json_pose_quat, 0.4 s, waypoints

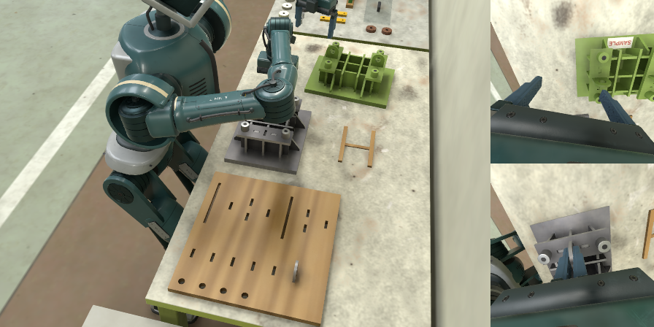R 297 151 964, 1 1 -100, 100 0 1, 6. L 360 440 1019, -1 1 -100, 93 -36 -1, 110. Base. Camera 500 -1037 1875, -17 68 -71, 97 25 0
{"right": {"position": [0.297, 0.151, 0.964], "rotation": [0.000, 0.706, 0.708, 0.004], "gripper": 0.006}, "left": {"position": [0.360, 0.440, 1.019], "rotation": [0.005, -0.825, -0.565, 0.001], "gripper": 0.110}, "base": [0.000, 0.000, 0.000]}

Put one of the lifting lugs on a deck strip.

{"right": {"position": [0.298, 0.151, 0.958], "rotation": [-0.001, 0.706, 0.708, 0.003], "gripper": 0.000}, "left": {"position": [0.360, 0.440, 1.020]}}
